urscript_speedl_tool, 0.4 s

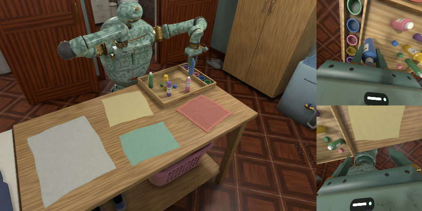R -201 585 1070, 0 100 0, -85 0 -53, 110. L 229 648 1203, 0 100 -1, -84 0 -54, 34. Base. Camera 795, 0 64 77, 100 0 0

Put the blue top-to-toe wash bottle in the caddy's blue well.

speedl(in_tool([0.000, 0.000, 0.000, 0.00, 0.00, 0.00]), a=5) # right
rq_move(0) # right
speedl(in_tool([0.067, -0.138, 0.018, 0.00, 0.00, 0.00]), a=5) # left
rq_move(185) # left
set_base([0.000, 0.000, 0.000])
